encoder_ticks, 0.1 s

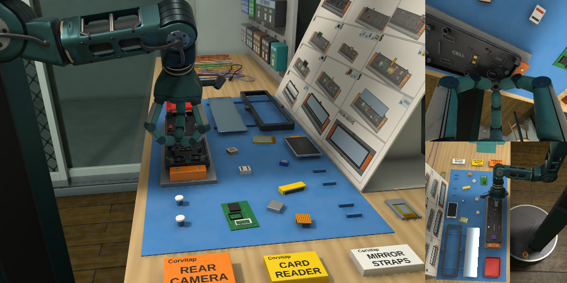R joints -30 -10 107 36 -94 102, 254 163 62, -2 -10 -99, 40 -91 8, 17, tips 0 -18 136, 15 8 136, -14 8 136. Torso joints 811. Base. Camera 594 -423 370, -37 83 -41, 92 40 -2
1704,1936,3261,2453,975,3205,17,0,-18,136,15,8,136,-14,8,136,811,0,0,2048

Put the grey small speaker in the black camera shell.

1689,1928,3241,2448,1036,3242,2,0,-13,133,10,2,131,-9,3,132,811,0,0,2048
